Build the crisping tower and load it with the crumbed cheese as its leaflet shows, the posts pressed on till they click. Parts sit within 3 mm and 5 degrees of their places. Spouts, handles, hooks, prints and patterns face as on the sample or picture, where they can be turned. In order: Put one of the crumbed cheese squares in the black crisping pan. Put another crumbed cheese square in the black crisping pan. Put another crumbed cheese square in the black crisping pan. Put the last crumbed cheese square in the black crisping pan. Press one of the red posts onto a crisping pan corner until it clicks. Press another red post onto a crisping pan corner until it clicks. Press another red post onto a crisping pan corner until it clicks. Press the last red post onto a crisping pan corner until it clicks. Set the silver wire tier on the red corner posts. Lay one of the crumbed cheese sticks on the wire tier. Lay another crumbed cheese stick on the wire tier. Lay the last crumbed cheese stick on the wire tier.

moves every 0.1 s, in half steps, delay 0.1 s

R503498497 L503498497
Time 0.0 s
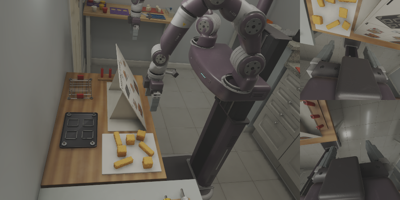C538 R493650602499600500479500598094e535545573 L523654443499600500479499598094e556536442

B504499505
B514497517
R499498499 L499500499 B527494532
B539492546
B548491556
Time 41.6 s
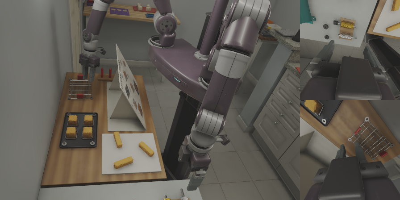C538 R443676505498598479409506540032e475557520 L551653354500600500484500599094e564537389

R525500606494462506500
R525500606496462504500
R525500606496464504500
R525500606496464504500
R523504599496466504500
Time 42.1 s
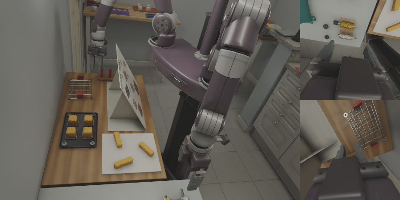C538 R449676534501596473400503505032e479560540 L551653354500600500484500599094e564537389

R520508588496470504500
R515512562499478501500
R510514535500488500500
R504512516500494500500
R501508504
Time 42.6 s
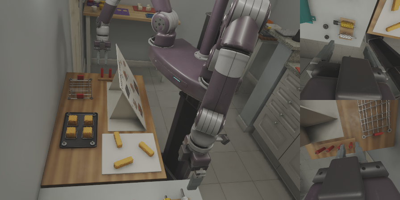C538 R452679551505595470401500484032e480565550 L551652355500600500484500599094e564537389

R503504500
hold
hold
hold
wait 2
R503498497
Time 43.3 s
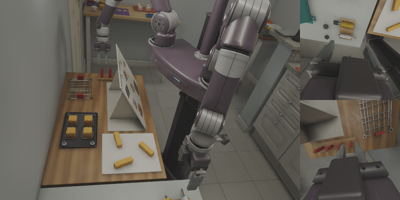C538 R452680552505595470401500484032e480566550 L551653355500600500484500599094e564537389

hold
hold
hold
R501510501
R503524503
R503538503
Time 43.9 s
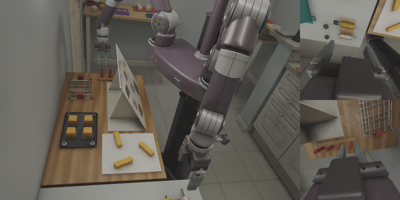C538 R452681551505595470401500484032e479566550 L551653355500600500484500599094e564537389

R501548501
R501550501501500501500
R501546501
R503534500
R503520500
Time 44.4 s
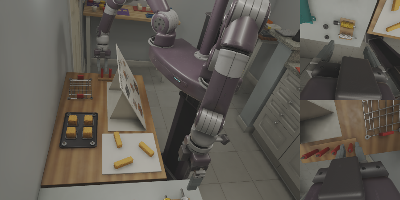C538 R452694552505595471401500484032e477579552 L551653355500600500484500599094e564537389

R503508500
hold
hold
R501498501500500500468
hold
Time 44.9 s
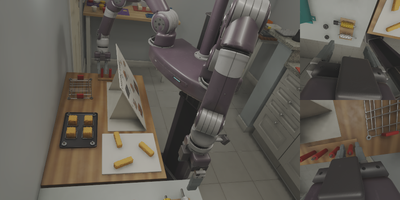C538 R452696552505596471401500484032e476580552 L551653355500600500484500599094e564537389

hold
R501498499
hold
hold
hold
R503480500
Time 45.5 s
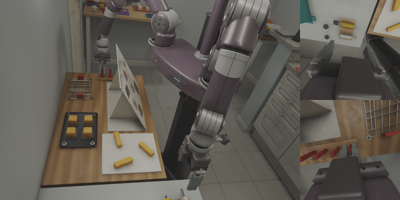C538 R452696552505596471401500484015e476580552 L551653355500600500484500599094e564537389

R503460497
R504440479
R505430452
R508446424
R509472402
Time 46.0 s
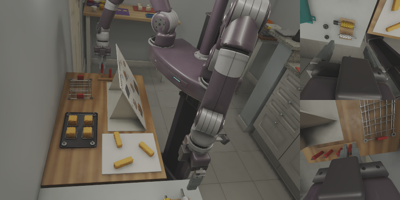C538 R453682542505596472401500484015e479566545 L551653355500600500484500599094e564537389

R508490392
R508496392
R509498394
R511498392
R511498392
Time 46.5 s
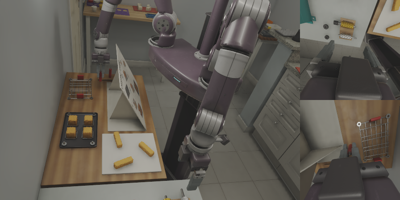C538 R456681512505596472401500484015e478562526 L551653354500600500484500599094e564537389

R509498394
R511500392
R508500392
R509498394
R509498394
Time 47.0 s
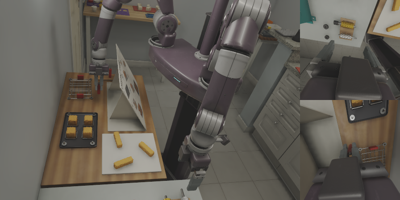C538 R459681483505596472401500484015e481562506 L551653354500600500484500599094e564537389

R508498392e505504429
R508498392e502504429 Le500498497
R508498392e507508431
R508498392e508508429 Le501502501
R506498394e508510432
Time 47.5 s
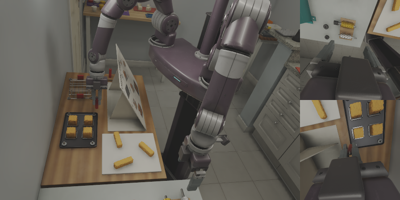C538 R462681453505596471401500484015e482563486 L551653354500600500484500599094e564537389

R506498394e507512431 Le501500501
R508498392e507512431 Le501502501
R508500395e508516432 Le501502501
R508504401499500501500
R507506414
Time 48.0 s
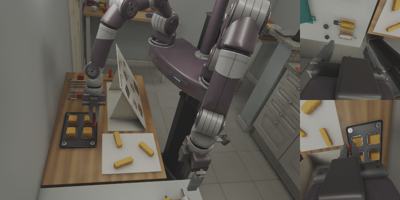C538 R465682424505596471401500484015e485567468 L551653354500600500484500599094e565537389

R504510439
R503512466
R501508487
hold
hold
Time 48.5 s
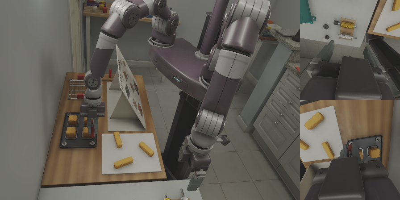C538 R465684415505595471401500484015e486571462 L551653354500600500484500599094e565537389

hold
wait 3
R499498504
hold
hold
hold
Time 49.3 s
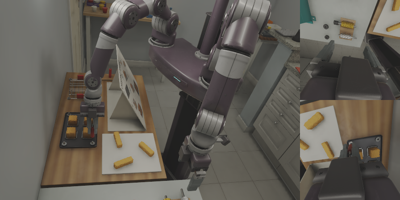C538 R465684415505595470401500484015e486571462 L551653354500600500484500599094e565537389

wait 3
R501514504
R501530507
R500536506
R501534504
R501526504
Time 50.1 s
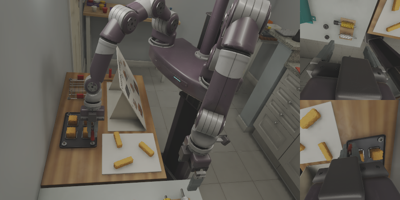C538 R465692416505595471401500484015e485578462 L551653354500600500484500599094e565537389

R501518504
R500514503
R501516501
R501514501
R501512501
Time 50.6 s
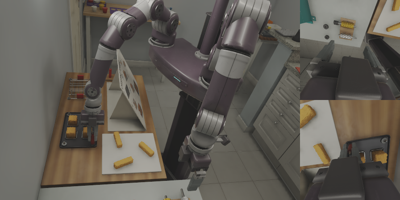C538 R465696416504595470401500484015e485582461 L551653354500600500484500599094e565537389

R501518501
R503522500
R503524500
R503522500
R501516501
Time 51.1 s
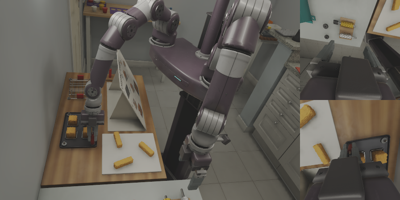C538 R465696416504595470401499484015e485582461 L552653355499600500484500599094e564537389

R503508503
R503500503
R503494503
hold
R503492503
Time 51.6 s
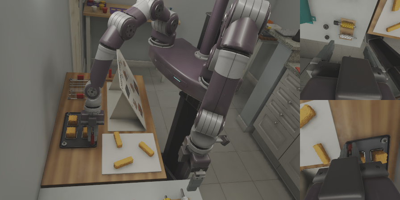C538 R465696416504595470401499484015e485582462 L551653354500600500484500599094e565537389

hold
R501494504
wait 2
R500498503
R500500503500500500514
hold
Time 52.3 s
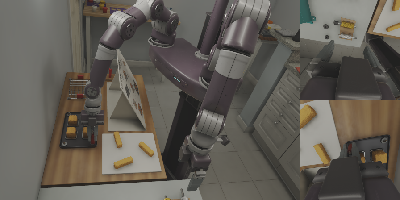C538 R465696416505595470401500484019e485582462 L551653354500600500484500599094e565537389

hold
hold
hold
hold
R501480504
R501456507
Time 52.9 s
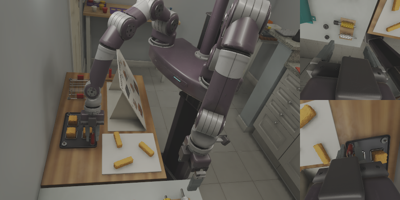C538 R465695416505595470401500484029e485580462 L551653354500600500484500599094e565537389

R500430517
R497414534500500500503
R493424564
R489448591
R488474606
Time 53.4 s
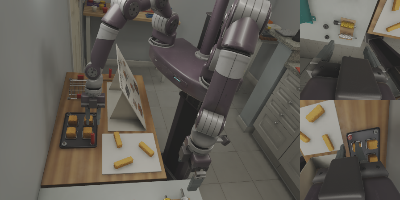C538 R463676428504595470401499484032e485562472 L551653354500600500484500599094e565537389

R488490612
R488498612
R491500612e482488564 Le501500501
R489502613
R489502613
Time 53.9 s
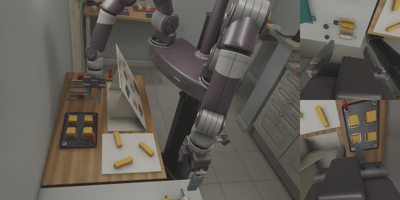C538 R459675458505595470401500484032e482558491 L551653354500600500484500599094e565537389

R489500613
R488500612
R488500612
R488500612
R488500612
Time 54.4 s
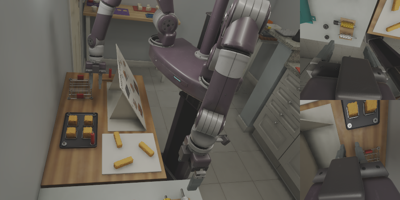C538 R454675488505595470401500484032e479557510 L551653354500600500484500599094e565537389

R488502612
R489502613
R488500615
R488500612
R489500610
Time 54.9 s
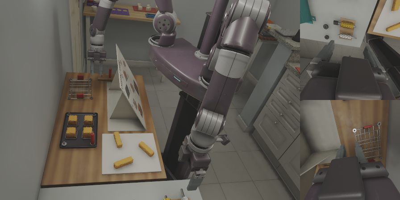C538 R450675519505595470401500484032e477558530 L551653354500600500484500599094e565537389

R495500610
R502500612
R519500609
R539500600
R563502573
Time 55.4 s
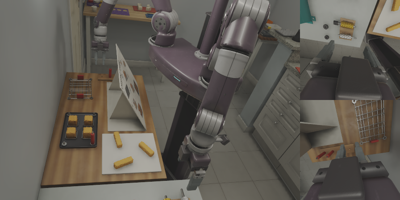C538 R452675548504595470401500484032e480561548 L551653355500600500484500599094e565537389

R577506542
R561512518501500499500
R535516507
R514516503
R504510501
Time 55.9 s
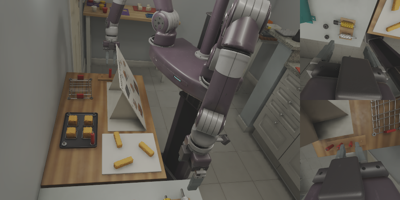C538 R464679554505595470401500484032e486562553 L551653355500600500484500599094e565537389

R501504501
hold
hold
hold
hold
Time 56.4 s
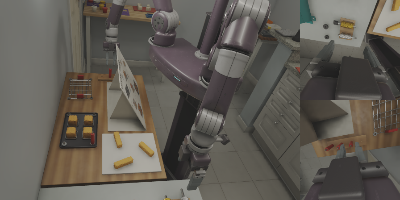C538 R464679554505595471401500484032e485562553 L551653355500600500484500599094e565537389

R501500499
R503500497
hold
hold
hold
R501508501e493506507 Le501500501
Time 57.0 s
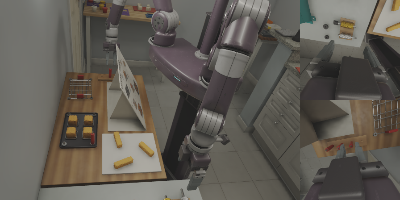C538 R465680554505595471401500484032e485562553 L551653355500600500484500599094e565537389

R501522501e490518510
R501538501e489532511
R501550501
R501552501
R503548500
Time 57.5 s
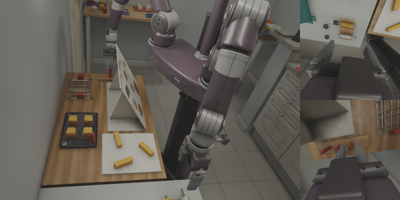C538 R465691554505595470401501484032e482571556 L551652355500600500484500599094e565538390

R501534499
R500520500
R501508501
R503502500
hold
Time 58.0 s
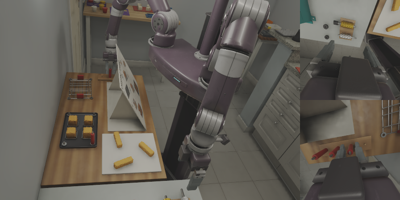C538 R465696554505595471401500484032e481576557 L551653355500600500484500599094e565538390

R501498499500500500468
hold
R501498501
R501498501
hold
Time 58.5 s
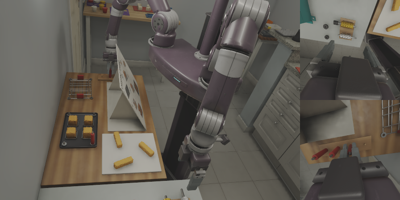C538 R465696554505595471401501484015e481577557 L551653355500600500484500599094e565538390

hold
R503478500
R500456500
R489434497
R472424489
R454446461
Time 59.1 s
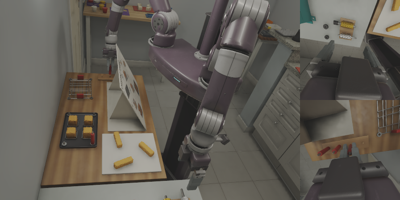C538 R463686554505596471401500484015e482565553 L551652355500600500484500599094e565538390

R443480430
R447498408
R460500398
R471500393
R478498391
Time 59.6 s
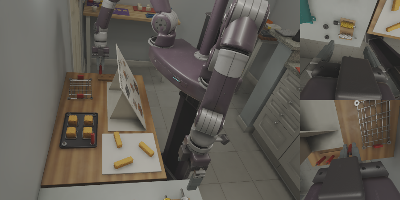C538 R450681532506596471401501484015e474563536 L551653355500600500484500599094e565538390

R482498390
R482498393
R482498393
R484498391
R487498391
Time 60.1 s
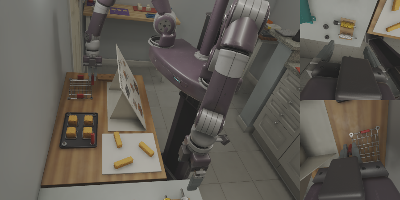C538 R446681501505596471401501484015e471563516 L551653354500600500484500599094e565538390

R487500391499500501500
R487500391
R485498390
R487498391
R487498391
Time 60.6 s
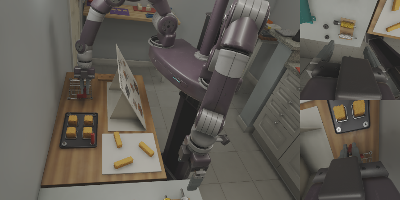C538 R443681474505596471401500484015e471565501 L551653354500600500484500599094e565538390

R487500391
R485500393
R485498393
R485498390
R484500391
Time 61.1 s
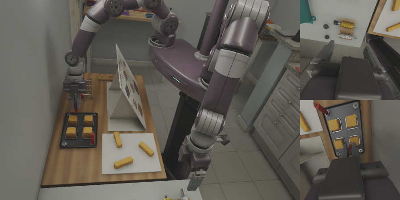C538 R439681441505596471401500484015e472572479 L551653354500600500484500599094e565538390

R485500393
R488504398
R488508410
R491512435
R496514465
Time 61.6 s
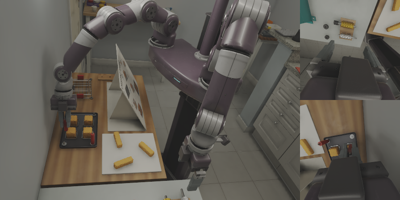C538 R436682414505596471401501484015e473585467 L551653354500600500484500599094e565538390

R499508487
R501502499499500501500
hold
hold
hold
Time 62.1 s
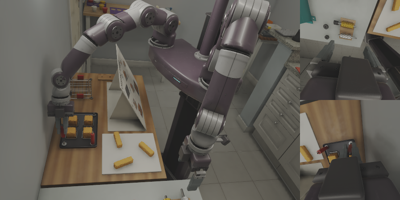C538 R436684411505595470401500484015e473587466 L551653354500600500484500599094e565538390

hold
hold
R500498506
hold
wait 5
R501514501
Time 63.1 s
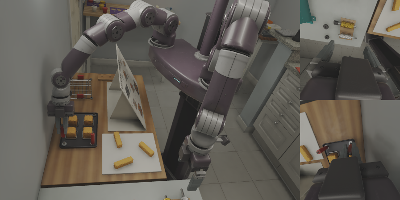C538 R435684411505595470401500484015e473587466 L551653354500600500484500599094e565538390

R503528500
R503534500
R501534501
R501526504
R501518504
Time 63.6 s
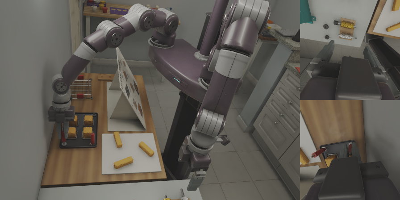C538 R436693410505595470401500484015e473596465 L551653354500600500484500599094e565538390

R501514504
R501514501
R501514501
R501514501
R501518501
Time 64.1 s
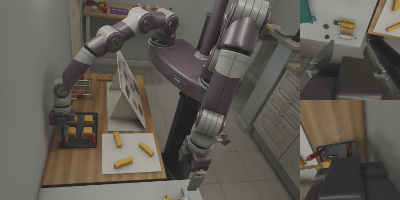C538 R436696410505595470401500484015e473599466 L551653354500600500484500599094e565538390

R501524501
hold
hold
R501516501
R501506501
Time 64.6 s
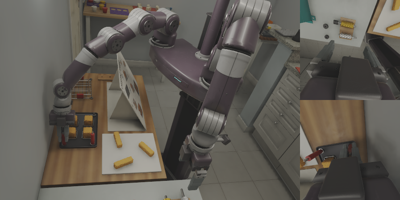C538 R436696410505595470401500484015e473600466 L552653355499600500484500599094e565538390

R503500503
R501494504
R501492504
hold
hold
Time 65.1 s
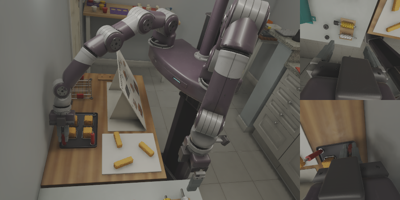C538 R436696410505595470401500484015e473598466 L551653354500600500484500599094e565538390

hold
R501496501
R501498501501500499514
hold
R503500503
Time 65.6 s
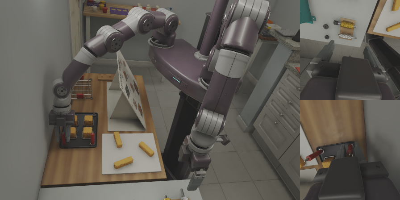C538 R436696410505595470401500484029e473599466 L551653354500600500484500599094e565537390

hold
hold
hold
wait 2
R503498506
hold
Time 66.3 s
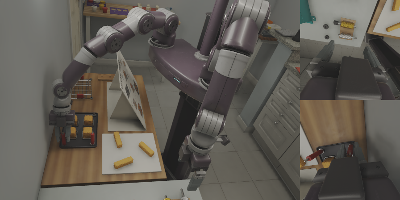C538 R436696411505595470401500484029e473599466 L551653354500600500484500599094e565538390

hold
hold
R501478501
R501456504
R503430517
R504414535500500500503
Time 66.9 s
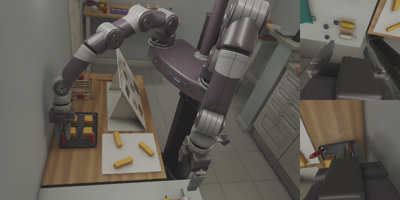C538 R436690411505595470401500484029e473589466 L551653354500600500484500599094e565538390

R509422562
R512446588e499452521 Le496496490
R515472602
R515488610
R516498612
